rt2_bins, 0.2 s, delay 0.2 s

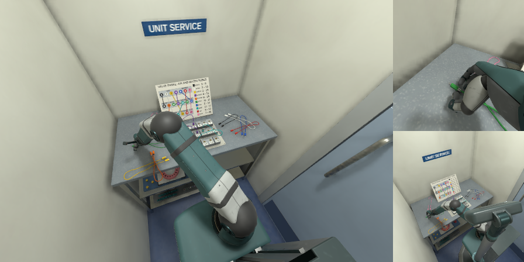R 645 371 28, 2 47 -88, 100 -4 0, 12, tips 17 28 107, 18 66 108, 6 43 75. Base. Head -19 47. Camera 15 147 740, 65 -22 -73, -32 -95 0

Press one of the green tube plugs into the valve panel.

0 130 128 118 128 128 128 225 128 128 128 128 128 128 128 128 128 128 128 128 128 128
